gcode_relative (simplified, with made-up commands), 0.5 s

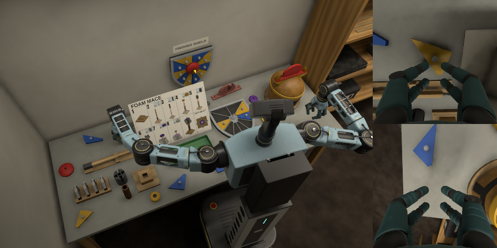R 273 -461 135, 0 0 -100, 96 27 0, 22, tips 19 -19 131, 19 19 131, -19 18 131, -19 -19 131. L 475 574 62, 0 0 -100, 6 -100 0, 21, tips 19 19 131, 19 -19 131, -19 -19 131, -19 19 131. Base. Camera -486 485 1515, 54 -15 -83, -28 -96 0

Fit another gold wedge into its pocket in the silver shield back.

T1 G91 G1 X0.0 Y0.0 Z0.0 A0.0 B0.0 C0.0 S22.4
T2 G91 G1 X2.2 Y-1.2 Z-28.5 A0.0 B0.0 C0.5 S21.1
